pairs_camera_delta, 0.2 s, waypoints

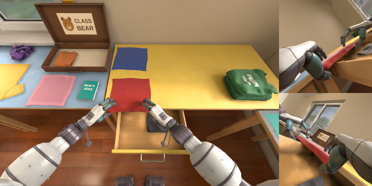R 43 100 737, -48 -13 87, -43 -83 -36, 59, tips 21 18 154, 30 98 155, 5 98 155. L -179 98 735, 48 -13 87, -43 83 36, 60, tips 21 -18 153, 30 -98 155, 6 -98 154. Base. Head 0 58. Camera 1409, 0 -53 -85

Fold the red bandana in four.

R: position x=+0 y=+0 z=-4 grip=+1 thumb thumb_x=+0 thumb_y=+0 thumb_z=+0 index index_x=+0 index_y=-1 index_z=+0 middle middle_x=+0 middle_y=+0 middle_z=+0 | L: position x=+0 y=+4 z=-3 thumb thumb_x=+0 thumb_y=+0 thumb_z=+0 index index_x=+0 index_y=+0 index_z=+0 middle middle_x=+0 middle_y=+0 middle_z=+0 | base forward=+0 left=+0 turn_left=+0.0
